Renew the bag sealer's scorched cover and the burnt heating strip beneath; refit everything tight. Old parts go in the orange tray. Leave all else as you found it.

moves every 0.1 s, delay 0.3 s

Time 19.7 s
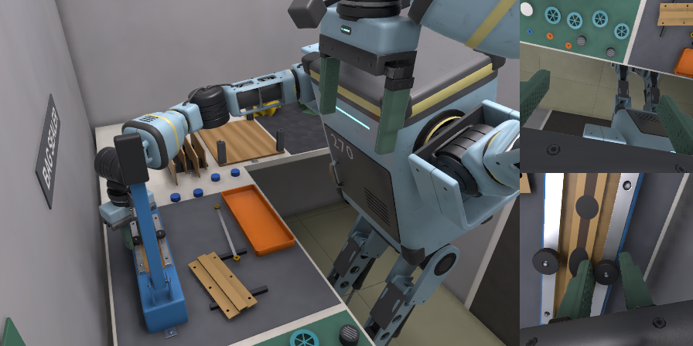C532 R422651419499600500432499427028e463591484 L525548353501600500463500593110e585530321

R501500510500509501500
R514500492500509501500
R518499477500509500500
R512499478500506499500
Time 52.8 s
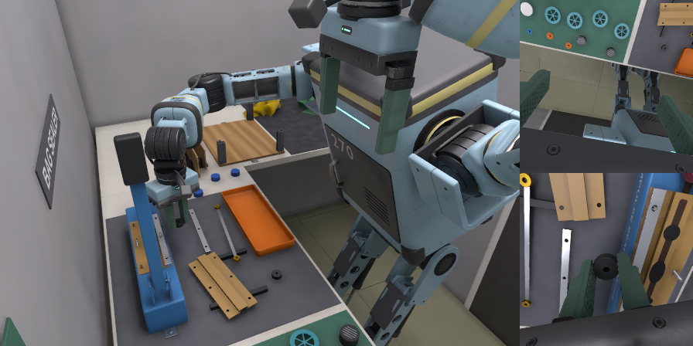C532 R450642425499600499429499430023e460588502 L525548353501600500463500593110e585530321

R555511495500505499500
R554510494500505499500
R552515495500505499500
R548520495500505500500
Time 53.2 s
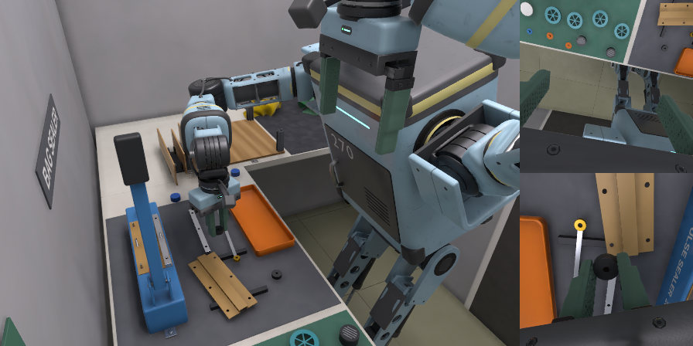C532 R474647424499600499423499436023e461591499 L525548353501600500463500593110e585530321

R535530496500505500500
R520538498500505499500
R509538500500504499500e506519497
R503532501500502500500
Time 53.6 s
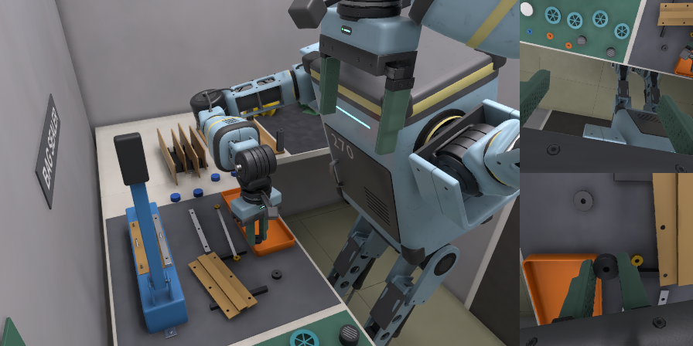C532 R494652422500600500419499441023e464598491 L525548353501600500463500593110e585530321

R500522500
R500514500
R499507500
hold
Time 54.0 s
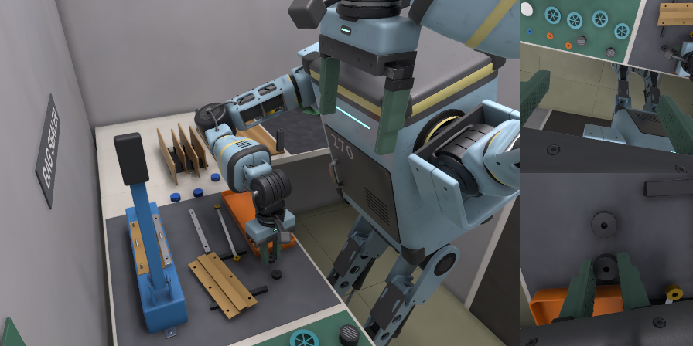C532 R503670422500600500415500447023e466607489 L525548353501600500463500593110e585530321

hold
R500502500
R500503500
R499504500
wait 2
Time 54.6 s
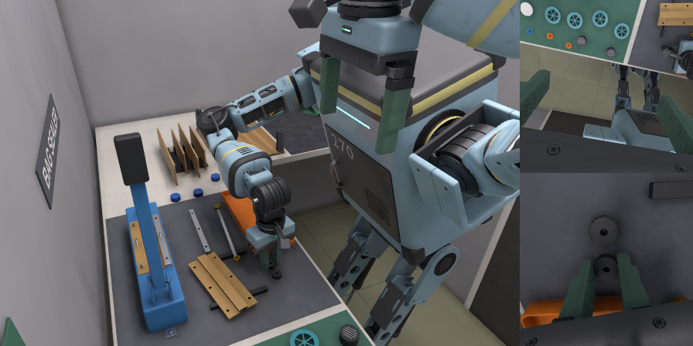C532 R503673421500600500415500447023e467609489 L525548353501600500463500593110e585530321

R499502500500500500510
R499501500
R500500500
hold
hold
